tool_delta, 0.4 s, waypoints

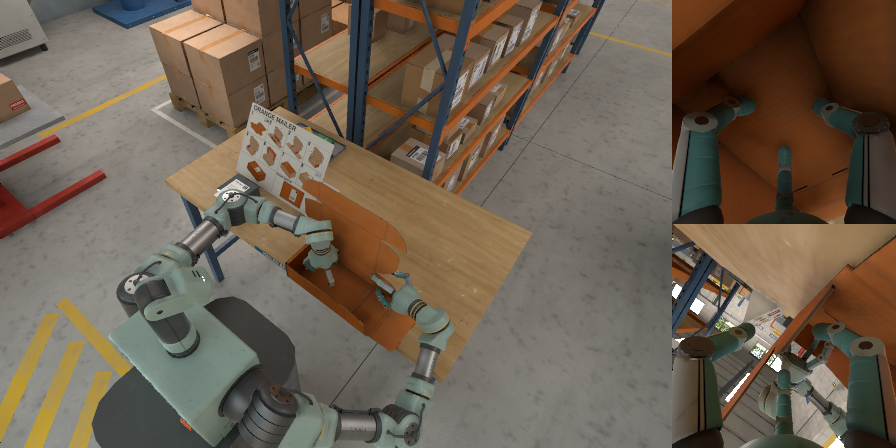R 162 1078 672, -54 30 78, -79 13 -60, 74, tips 0 -45 147, 39 23 147, -39 22 146. L -22 1131 742, 8 99 8, 64 -11 76, 75, tips 0 45 147, 40 -21 147, -41 -22 147. Base. Camera 1952, 1 76 64, 100 -1 0

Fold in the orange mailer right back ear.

R518478426500500500501t500500500i500500500m500500500 L501498507500500500498t500500500i499495501m504499501 B500500500
